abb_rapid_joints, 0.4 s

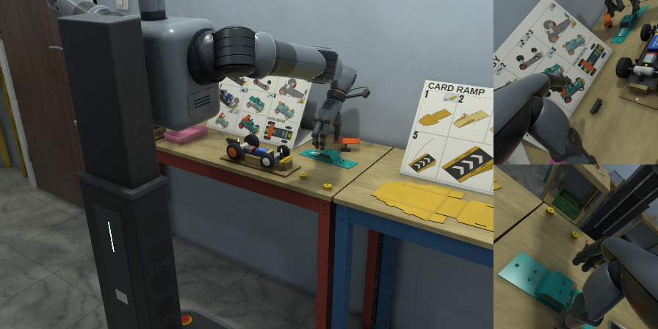R joints 69 30 -74 47 104 -106 -145, 578 -199 63, -1 1 -100, -100 9 1, 81, tips 17 -3 123, 28 95 125, 6 95 125, -13 40 67. L joints 97 102 -135 144 20 -27 70, 429 212 151, 1 1 -100, -88 48 -1, 96, tips 19 28 115, 31 -128 111, 6 -133 117, -21 -134 106. Torso joints 693. Base. Camera -785 -938 673, 71 57 -41, 61 -79 -4
T_ROB_R: MoveAbsJ [69.3,29.9,-74.0,47.4,104.4,-106.0,-144.6], vmax, fine, tool0;
T_ROB_R: g_MoveTo 81.2;
T_ROB_R: Set_thumb [17.0,-2.5,123.2];
T_ROB_R: Set_index [28.0,95.0,124.9];
T_ROB_R: Set_middle [5.6,95.3,124.6];
T_ROB_R: Set_ring [-13.1,40.2,66.5];
T_ROB_L: MoveAbsJ [96.5,101.6,-135.4,143.5,19.6,-27.5,69.6], vmax, fine, tool0;
T_ROB_L: g_MoveTo 96.0;
T_ROB_L: Set_thumb [18.6,27.7,115.3];
T_ROB_L: Set_index [31.5,-128.0,111.3];
T_ROB_L: Set_middle [5.6,-133.1,116.6];
T_ROB_L: Set_ring [-20.8,-134.1,106.5];
Set_torso [693.0];
Set_base [0.0,0.0,0.0];

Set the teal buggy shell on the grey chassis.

T_ROB_R: MoveAbsJ [68.9,29.5,-74.2,46.9,103.7,-105.4,-145.0], vmax, fine, tool0;
T_ROB_R: g_MoveTo 72.8;
T_ROB_R: Set_thumb [17.0,4.5,123.2];
T_ROB_R: Set_index [27.5,91.0,124.9];
T_ROB_R: Set_middle [5.6,90.3,124.6];
T_ROB_R: Set_ring [-13.2,40.4,66.3];
T_ROB_L: MoveAbsJ [96.6,101.5,-135.4,143.5,19.6,-27.5,69.6], vmax, fine, tool0;
T_ROB_L: Set_thumb [18.6,28.6,115.3];
T_ROB_L: Set_index [31.7,-127.4,111.8];
T_ROB_L: Set_middle [5.6,-133.0,116.8];
T_ROB_L: Set_ring [-20.4,-134.1,106.4];
